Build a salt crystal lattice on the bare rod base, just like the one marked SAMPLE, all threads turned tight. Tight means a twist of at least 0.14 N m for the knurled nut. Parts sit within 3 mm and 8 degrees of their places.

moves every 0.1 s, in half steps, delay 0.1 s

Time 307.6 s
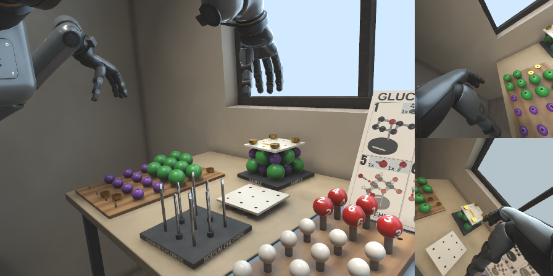C512 R526510419500600500547500588096t517487622i529606624m506607625r482607621e500414322 L417509489500600500453500412096t517513622i529394623m506393625r482393621e341517440

hold
B499500495
B495500483
B490500466
R501498492 L501498494 B486501451
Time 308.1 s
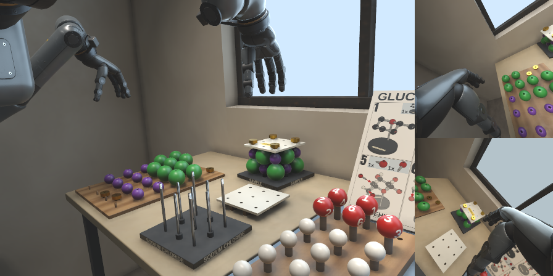C512 R527510414500600499550501587096t517487622i529606623m506607625r482607621e499414319 L420509488500600500451500413096t517513622i529394623m506393625r482393621e342517440

R501498490 L503496492 B482501439
B480501431
B479501429
R498498500 B479501430
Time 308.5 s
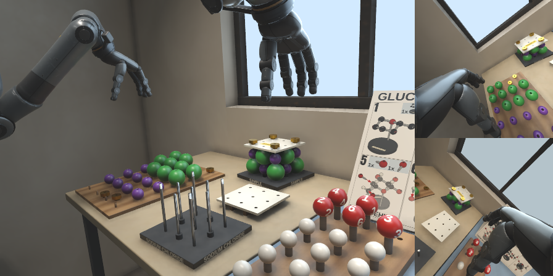C512 R532510381500600500565501576096t517487622i529606623m506607625r482607621e488414295 L441509473500600500436500423096t517513622i529394623m506393625r482393621e355517441

B481501435
B484501445
B487501458
R502502504 B492500475
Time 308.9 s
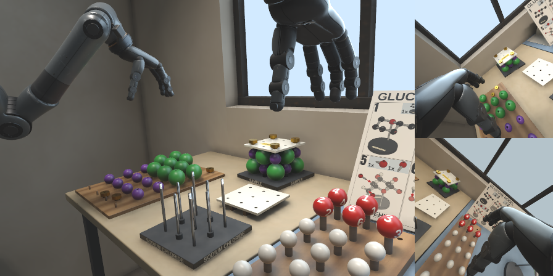C512 R531510348500600500578500563096t517487622i529606623m506607625r482607621e471414271 L458509455500600501423500437096t517513622i529394623m506393625r482393621e369517439

R501502508 L499502506
R501500510
hold
hold
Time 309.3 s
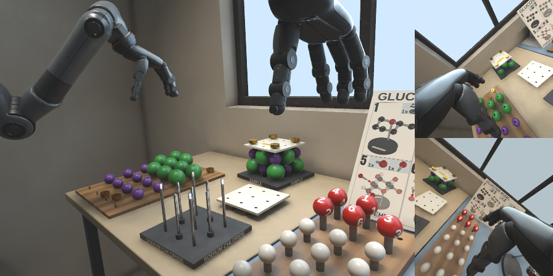C512 R531510344500600500579500561096t517487622i529606623m506607625r482607621e467414265 L461509452500600500421500439096t517513622i529394623m506393625r482393621e371517439

hold
hold
hold
hold
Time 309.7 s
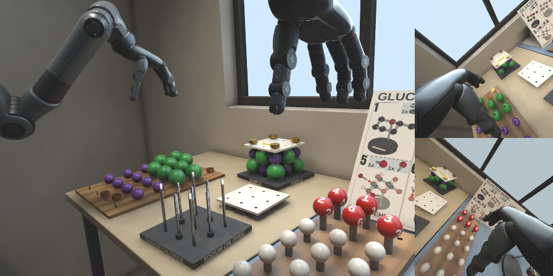C512 R531510344500600500579500561096t517487622i529606623m506607625r482607621e467414266 L460509452500600500421500439096t517513622i529394623m506393625r482393621e371517439

hold
Lm500502500
Lm500519499r501511502
Lm500544486r504542495
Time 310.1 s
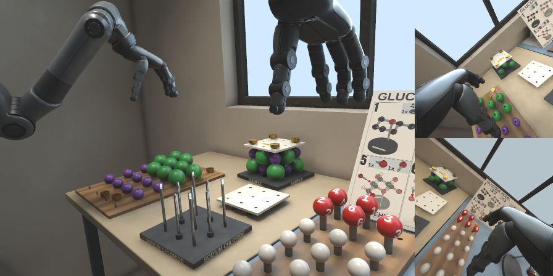C512 R531510344500600500579501561096t517487622i529606623m506607625r482607621e467414266 L461509453500600500421500439096t517513622i529394623m506395625r482393621e371517439

Li500501500m500555464r505563468
Lm500541457r504551450
Lr501524457
hold
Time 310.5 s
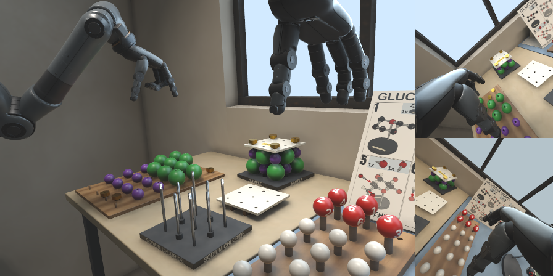C512 R531510344500600500579501561096t517487622i529606623m506607625r482607621e467414266 L461509452500600500421500439071t517513622i529395624m506454586r487459583e371517439

Lm500502494r500501493
Lm500500495r500500495
L500496500r500499496
L498488500500502500500i500501501
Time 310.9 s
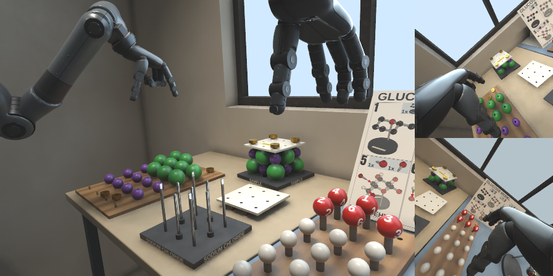C512 R531510344500600500579500561096t517487622i529606623m506607625r482607621e467414266 L461509452500600500421500439070t517513622i529395624m506456576r487461569e371517439

L496512500500508500500t500494502i499511502
L492556501500514500500t500489502i498517502
L490590501500518500500t500488501
L488600501500518500500t500489500i499509499
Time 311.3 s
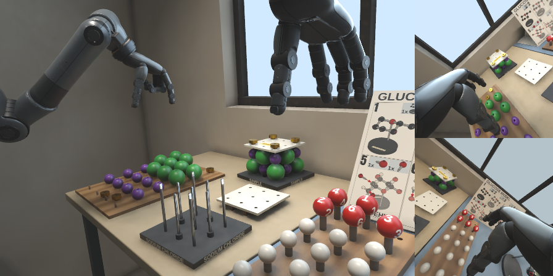C512 R531510344500600500579501561096t517487622i529606623m506607625r482607621e467414266 L460516452500600500417500445056t517505624i528409626m506456575r487460567e368519438

L488604501500518498500t500490499i499509499
L490604501500520498500t500488500i499510500
L490606499500520500500t500487500i499512500
L490604499500518500500t500488500i500505500
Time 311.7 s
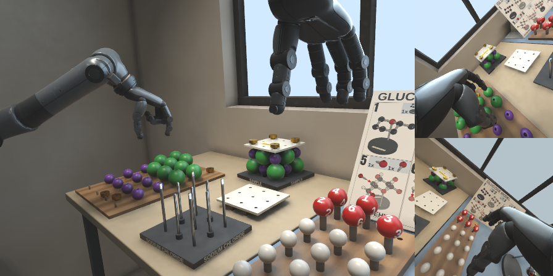C512 R531510344500600500579501561096t517487622i529606623m506607625r482607621e467414266 L457538453500600500409500457036t517491623i527420625m506456575r487460567e354523432

L490600501500518498500t500491500i500505500
L490596501498518498500i499509499m500500499r500500499
L492578501498514500500t500503500i500502500m500501500
L496558500500506500500t500499500m500500501
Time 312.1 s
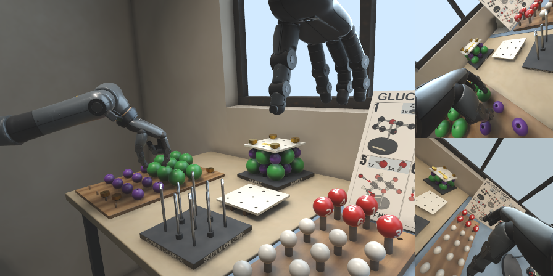C512 R531510344500600500579500561096t517487622i529606623m506607625r482607621e467414266 L455559453500600500405499470021t517481624i526430625m506456574r487460567e346524428

L498534498m500500501
L500514498i500499500r500500501
hold
hold
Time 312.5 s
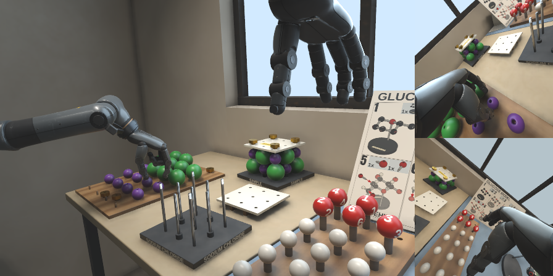C512 R531510344500600500579500561096t517487622i529606623m506607625r482607621e467414266 L455565453500600500404500471022t517480624i526427625m506456575r487460567e345525426

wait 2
L501516506
L503534512t500497500i500503500
L503542510t500495500i500505500
L500540504
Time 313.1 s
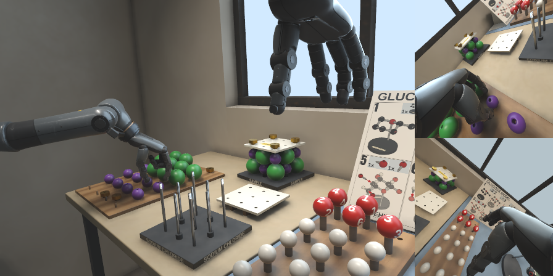C512 R531510344500600500579500561096t517487622i529606623m506607625r482607621e467414266 L455569454500600500404500471021t517480624i526428625m506456575r487460567e346525426

L498526498t500496500i500505500
L500510498t500496500i500502500
Lt500496499i499505499m500500499r500500499
Lt501490498i499511497m500500497r500500497
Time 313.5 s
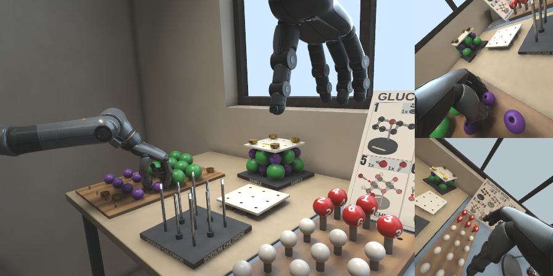C512 R531510344500600500579500561096t517487622i529606623m506607625r482607621e467414266 L456574454500600500404500471015t517476624i525432625m506456575r487460567e346526425

Lt502485496i499516495
Lm500500497r500500497
L500496500t502484496i499516495m500500497r500500497
L500480498m500500497r500500497
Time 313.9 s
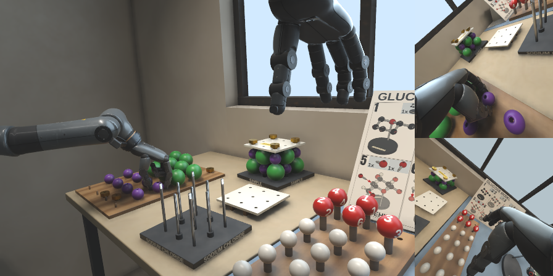C512 R531510344500600500579501561096t517487622i529606623m506607625r482607621e467414266 L456575454500600500404500471013t516474623i525433625m506456572r487460564e346526425

L504460496m500500497r500500497
L518444476500502500500t504485496m500500497r500500497
L534436453500506500500
L550440433500508500500m500500497r500499497
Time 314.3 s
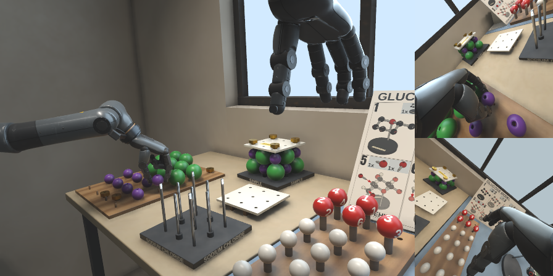C512 R531510344500600500579500561096t517487622i529606623m506607625r482607621e467414266 L457567452500600500404500472012t515474623i525433625m506456568r487460560e347525426

L559448422500508500500
L561454418500508500500m500500497
L561454416500508500500m500499498r500499499
L559454418500508500500
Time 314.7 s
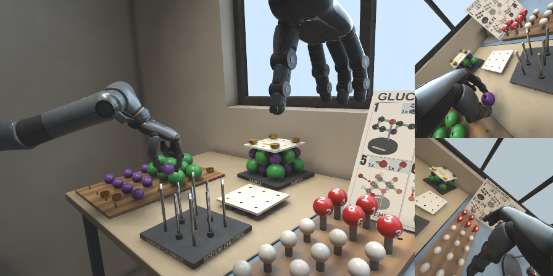C512 R531510344500600500579501561096t517487622i529606623m506607625r482607621e467414266 L469556437500600500403500477013t516474623i525433625m506456565r487459557e358527426

L559454418500510500500
L561452418500510500500
L563454416500508500500
L561464418500508498500
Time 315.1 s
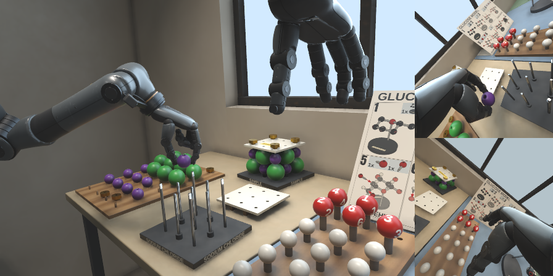C512 R531510344500600499579500561096t517487622i529606623m506607625r482607621e467414266 L482546419500600500401500484013t516474623i525433625m506455564r487458557e374527424

L554476427500508498500
L534504451
L516526476
L504524496
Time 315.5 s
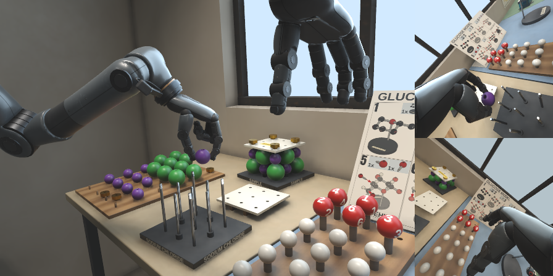C512 R531510344500600500579501561096t517487622i529606623m506607625r482607621e467414266 L493541404500600500401500488013t516474623i525433625m506455564r487458557e387525419

Lt505485496m500500499r500499500
hold
hold
L500502498
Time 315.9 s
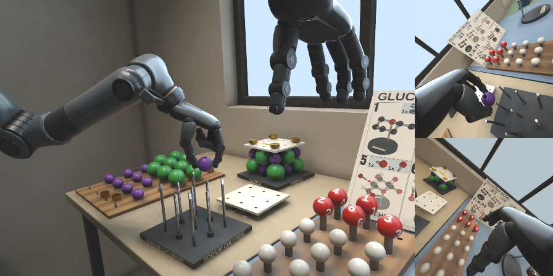C512 R531510344500600500579500561096t517487622i529606623m506607625r482607621e467414266 L494544404501600500401501488013t517474623i525433625m506455563r486457557e386525419

L500504500500502500500
L500508500
L498510502
L498512500
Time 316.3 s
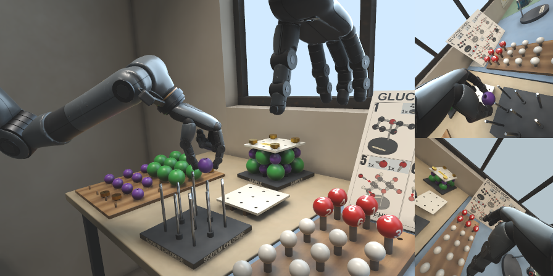C512 R531510344500600500579501561096t517487622i529606623m506607625r482607621e467414266 L494545403501600500401501489013t518474623i525433625m506455563r486457557e386526419

L500512500500500502500
L500510500
L500510500
L498512500
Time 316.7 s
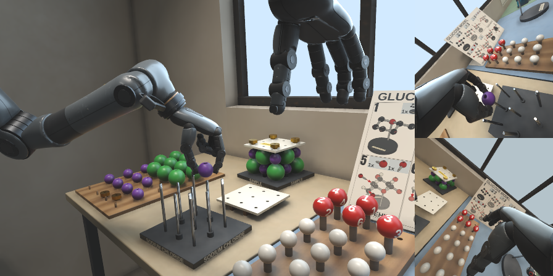C512 R531510344500600500579501561096t517487622i529606623m506607625r482607621e467414266 L494548404500600500401500489013t518474623i525433625m506455563r486457557e386526418

L498512500
L500510500
L500510500
L500512500
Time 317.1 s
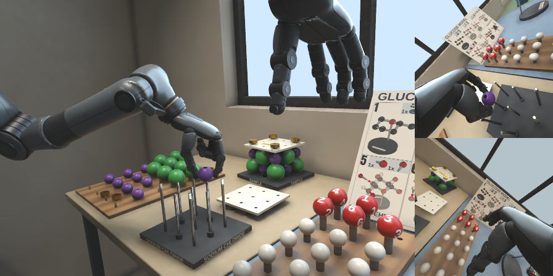C512 R531510344500600500579500561096t517487622i529606623m506607625r482607621e467414266 L494550404500600500401500489013t518474623i525433625m506455563r486457557e385526418

hold
hold
hold
hold
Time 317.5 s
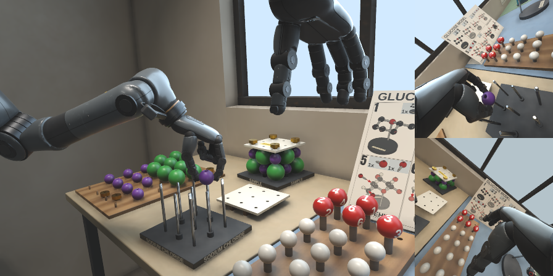C512 R531510344500600500579501561096t517487622i529606623m506607625r482607621e467414266 L494552404500600500401500489013t518474623i525433625m506455563r486457557e385526418

L500516498t502485496
L500534500
L500548500
L500556500t503489498i499512497
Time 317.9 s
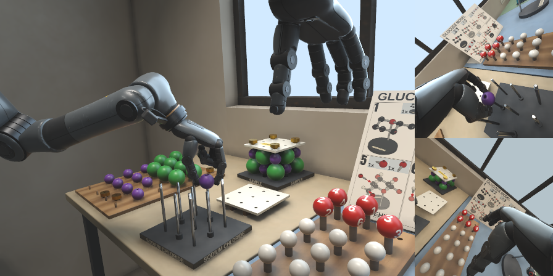C512 R531510344500600500579501561096t517487622i529606623m506607625r482607621e467414266 L494555404500600500401500489013t517474623i525433625m506455563r486457557e384527418

L500550500t501496499i500504499
L500538500t500501500i500499500
L498520500t500501500i500499500
L498506500t500501500i500498500
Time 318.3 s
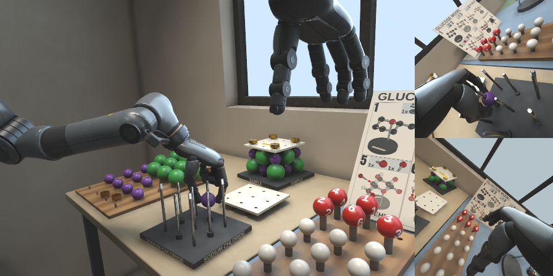C512 R531510344500600500579501561096t517487622i529606623m506607625r482607621e467414266 L494566404500600500401500489015t517475623i525432625m506455563r486457557e382528416

L500500500t500502500i500498500
Lt500503500i500497500
hold
Lt500502500m500501504r500501503
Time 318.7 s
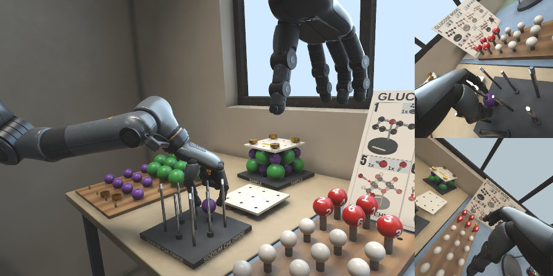C512 R531510344500600500579500561096t517487622i529606623m506607625r482607621e467414266 L494567404500600500401500489018t516477623i526429625m506455563r486457557e382528416

L500496500m500502507r500502506
L500482500m500502507r500503507
L500464500m500500506r500501506
L500440500m500499505r500500504
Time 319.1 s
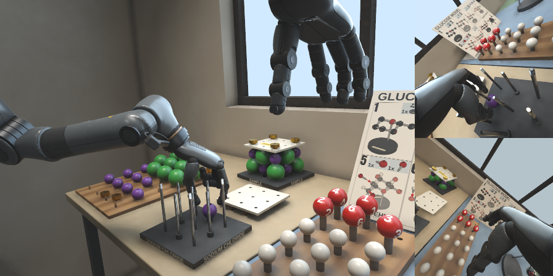C512 R531510344500600500579501561096t517487622i529606623m506607625r482607621e467414266 L494565404500600500401500489020t516479623i526428625m506457569r487459562e382528416

L496420502t500501500e514488517
L485412511e506488524
L470420525m500500501
L448456543498498500500
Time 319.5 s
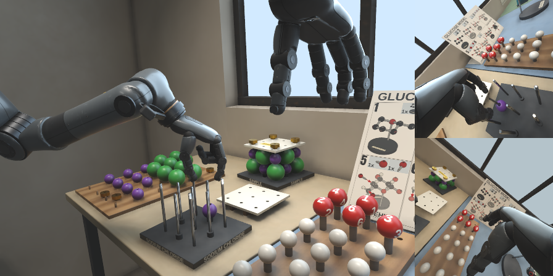C512 R531510344500600500579501561096t517487622i529606623m506607625r482607621e467414266 L493550405500600500401500489021t516480623i526428625m506456574r487459566e384526419

L431496558
L421520563500498502500
L421526563500498502500
L423530561500498500500r500500501
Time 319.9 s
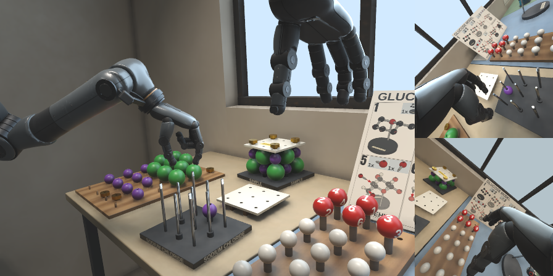C512 R531510344500600500579501561096t517487622i529606623m506607625r482607621e467414266 L479546415500600500401500488021t516480623i526428625m506456575r487459566e371527424

L425530561500496500500
L425530561
L423530563500498500500
L423530563500498500500
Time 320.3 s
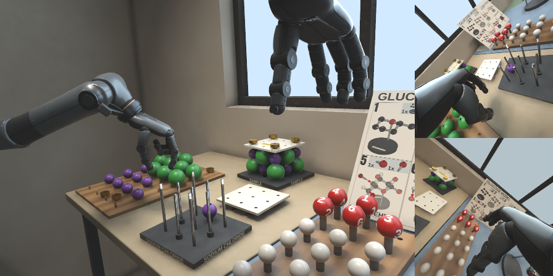C512 R531510344500600500579501561096t517487622i529606623m506607625r482607621e467414266 L463552429500600500401500486021t516480623i526428625m506456575r487459567e352527425

L427532561
L438542552500498500500
L453552538
L474550520500498502500
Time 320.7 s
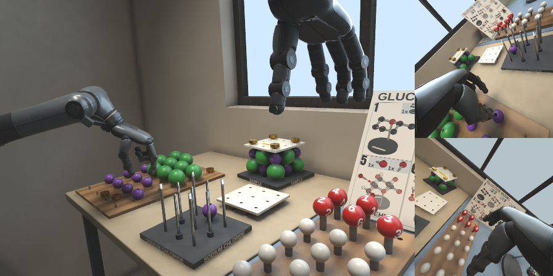C512 R531510344500600500579500561096t517487622i529606623m506607625r482607621e467414266 L447559441501600500401501485021t516480623i526428625m506456575r487459567e336522425

L491542507
L500524500
hold
L500500500
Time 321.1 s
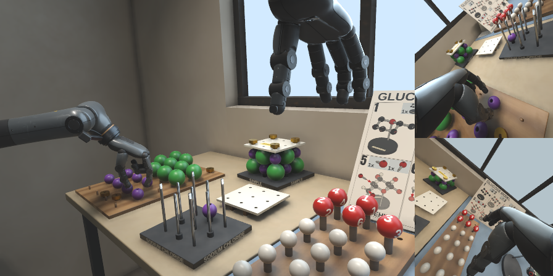C512 R531510344500600500579501561096t517487622i529606623m506607625r482607621e467414266 L444568444500600500401500484021t516480623i526428625m506456575r487459567e333522423

hold
L500502500
L502514496
L505528493t501498500i500503500
L504536496t501496500i500505500
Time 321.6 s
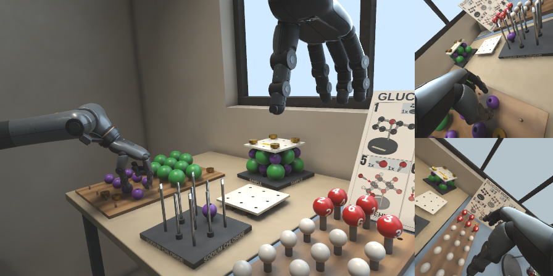C512 R531510344500600500579500561096t517487622i529606623m506607625r482607621e467414266 L444570443500600500401500484021t516480623i526428625m506456575r487459567e333522423

L502534498t500496500i499505500
L500520500t500501500i499506500
Li499506500
L500502500i499506500
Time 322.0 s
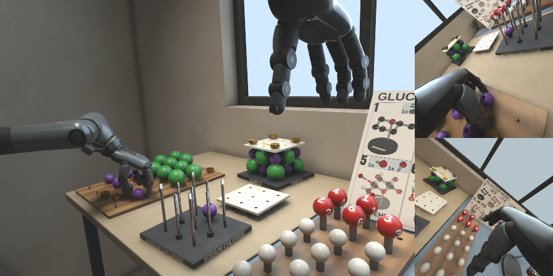C512 R531510344500600500579500561096t517487622i529606623m506607625r482607621e467414266 L445575443500600500401500484017t516479623i525434625m506456575r487459567e334524421

Li500502499
Lt501493499i500506498m500500499r500500499
Lt501486498i499511496m500500497r500500497
Lt502483497i499515495
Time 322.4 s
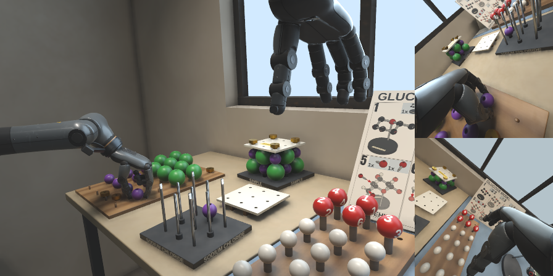C512 R531510344500600500579500561096t517487622i529606623m506607625r482607621e467414266 L445576443500600500401500484015t517479623i525437625m506456574r487459566e334524421

Lm500500497r500500497
L500490500t502485497i499516495m500500497r500500497
L500470500m500500497r500500497
L507446493500500498500m500500497r500500497
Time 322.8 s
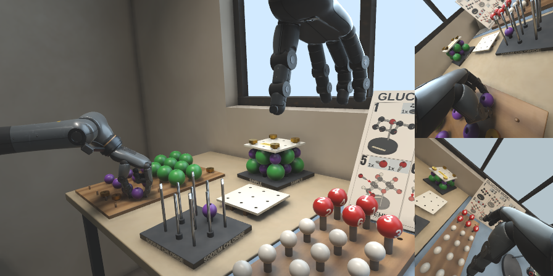C512 R531510344500600500579501561096t517487622i529606623m506607625r482607621e467414266 L445574443500600500401500484013t515477623i525438625m506456570r487459562e334523421

L518424480
L535422461t504484497m500500497r500500497
L553436439500502502500
L566454426m500500497r500499498
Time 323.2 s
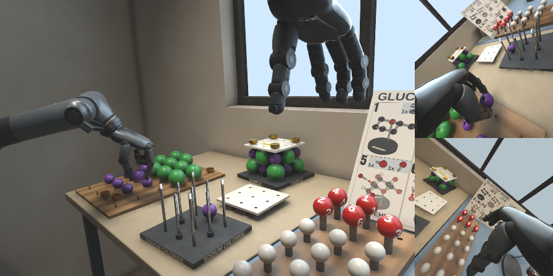C512 R530510344500600500579500561096t517487622i529606623m506607625r482607621e467414266 L450559437501600500401501484013t515477623i525438625m506456567r487459559e336524423

L571462421500502500500
L571466419500502500500
L571468417500504500500m500499499r500499499
L571468419
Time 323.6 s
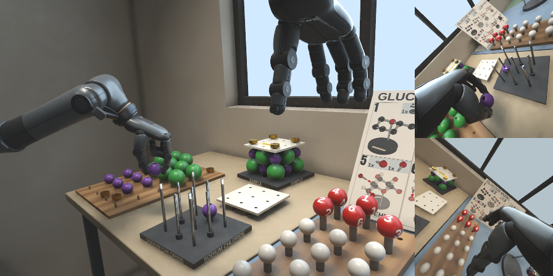C512 R531510344500600499579501561096t517487622i529606623m506607625r482607621e467414266 L465551420500600500401500485013t515477623i525438625m506456564r487458558e353528422

L571468419
L571468417500502500500
L571468417500504500500
L569472420e589476502
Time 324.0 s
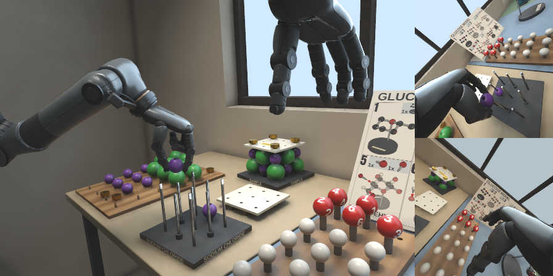C512 R531510344500600499579500561096t517487622i529606623m506607625r482607621e467414266 L481545403500600500401500487014t515477623i525438625m506455564r486458557e373529418

L567482422e587460528
L551502441e565458536
L527526469498502498500e528476524
L509530491
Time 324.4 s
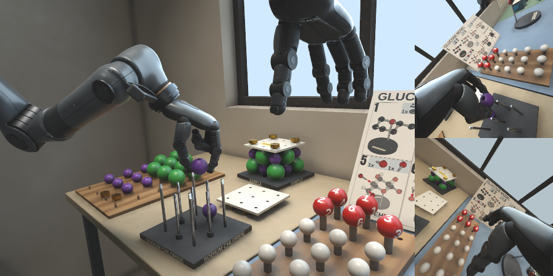C512 R531510344500600500579501561096t517487622i529606623m506607625r482607621e467414266 L493543388500600501401500488014t515477623i525438625m506455564r486458557e391522421

L500518500t505484496
hold
hold
hold
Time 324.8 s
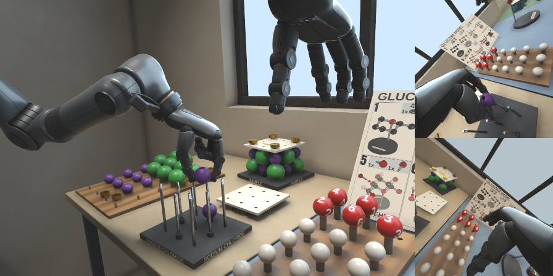C512 R531510344500600500579500561096t517487622i529606623m506607625r482607621e467414266 L494546388501600500401500489014t516477623i525438625m506455564r486458557e391522422

L502502500
L502504500
L502506498
L502508498500500502500
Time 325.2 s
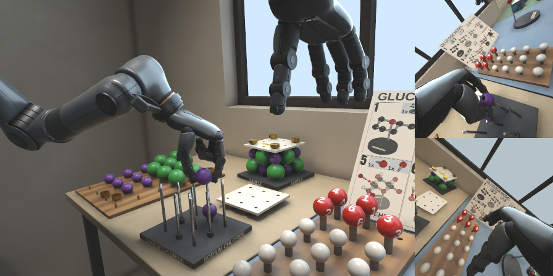C512 R531510344500600500579501561096t517487622i529606623m506607625r482607621e467414266 L494547388501600499401501489014t517477623i525438625m506455564r486458557e391522422

L504508498
L504508500
L504508500
L500510500
